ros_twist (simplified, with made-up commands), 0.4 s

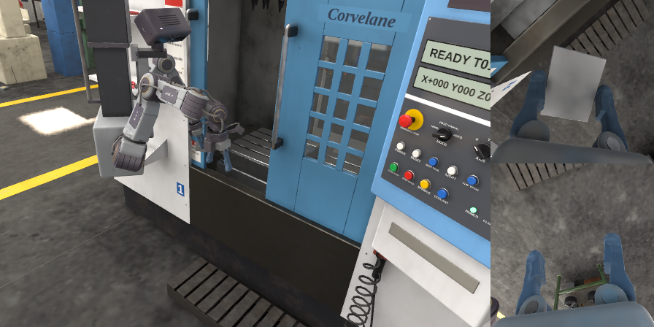R 328 -371 504, 9 2 -100, 58 -81 4, 72. L 367 271 266, 36 -10 -93, -27 -96 0, 59. Base. Camera 143 -1322 1039, 24 84 -48, 97 -24 6

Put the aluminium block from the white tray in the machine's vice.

right_twist: {linear: {x: 0.000, y: 0.000, z: 0.000}, angular: {x: 0.00, y: 0.00, z: 0.00}}
right_gripper: {position: 0.072}
left_twist: {linear: {x: 0.000, y: 0.000, z: 0.000}, angular: {x: 0.00, y: 0.00, z: 0.00}}
left_gripper: {position: 0.050}
cmd_vel: {linear: {x: 0.284, y: 0.134}, angular: {z: -0.230}}
